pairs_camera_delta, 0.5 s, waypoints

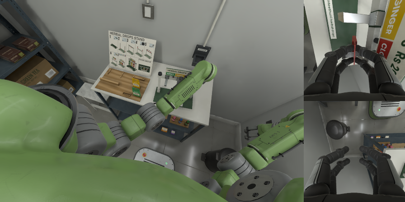R 559 200 624, 0 49 87, -94 -29 17, 25, tips 18 -20 147, 18 20 147, -18 21 147, -18 -20 146. L 252 -96 736, 9 13 99, 20 -97 11, 0, tips 18 7 146, 18 -7 146, -18 -7 147, -18 7 147. Base. Head 19 61. Camera 793, 0 -49 -87

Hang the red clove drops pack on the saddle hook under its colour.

R: position x=+0 y=+0 z=+0 grip=+1 thumb thumb_x=+0 thumb_y=+1 thumb_z=-1 index index_x=+0 index_y=+0 index_z=+0 middle middle_x=+0 middle_y=+0 middle_z=+0 ring ring_x=+0 ring_y=+0 ring_z=+0 | L: position x=+2 y=-2 z=+1 grip=+1 thumb thumb_x=+0 thumb_y=-8 thumb_z=-3 index index_x=+0 index_y=+13 index_z=-6 middle middle_x=+0 middle_y=+13 middle_z=-6 ring ring_x=+0 ring_y=-13 ring_z=-6 | base forward=+0 left=+0 turn_left=+0.0
